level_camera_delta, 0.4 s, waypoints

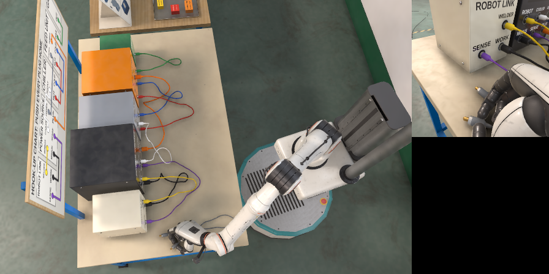R -97 1680 144, -40 86 -32, -64 -1 77, 0, tips 24 50 154, 26 80 156, 9 62 101, -14 57 91, -30 55 82. Base. Camera 1683, 2 93 38, 100 -3 0

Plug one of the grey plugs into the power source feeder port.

R500484500t501508497i501493497m500500493r500501494l501501495 B500500500
